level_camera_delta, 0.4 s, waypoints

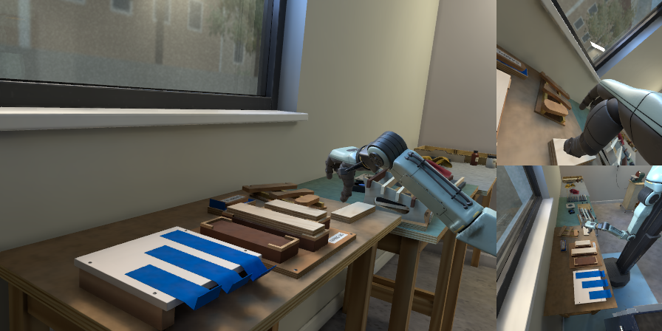R 275 247 1174, 1 85 53, -33 -50 80, 49, tips 20 10 149, 19 103 150, 8 52 89, -13 48 79. Base. Camera 304, 1 18 98, 100 -8 0

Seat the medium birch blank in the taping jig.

R543515536492473459501t500500500i500500500m500500500r500500500 B500500500
